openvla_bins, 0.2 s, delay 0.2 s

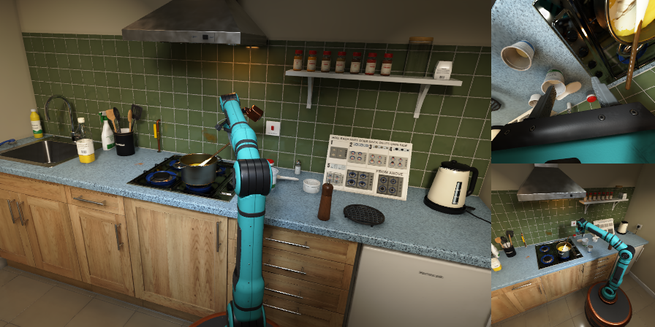R -40 -97 1558, 14 81 57, -74 -29 60, 68. Base. Camera 720, 3 -93 -36

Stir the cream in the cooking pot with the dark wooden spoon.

109 120 158 115 141 145 144 128 128 128
